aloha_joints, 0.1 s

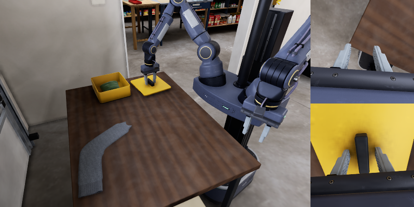R joints 66 26 38 116 -51 44 -79, 336 -414 31, 0 0 -100, 100 -9 0, 50. L joints -4 14 -15 102 -18 62 7, 417 320 183, 0 0 -100, 17 -99 0, 44. Torso joints 449. Base. Camera 950 507 631, -47 -67 -57, -81 58 -1
[-0.074, 0.238, -0.270, 1.777, -0.317, 1.088, 0.122, 0.40, 1.159, 0.453, 0.666, 2.017, -0.888, 0.768, -1.383, 0.45, 0.449, 0.000, 0.000, 0.000]

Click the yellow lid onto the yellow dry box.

[-0.074, 0.238, -0.270, 1.777, -0.317, 1.088, 0.122, 0.40, 1.157, 0.454, 0.666, 2.013, -0.886, 0.771, -1.385, 0.09, 0.449, 0.000, 0.000, 0.000]
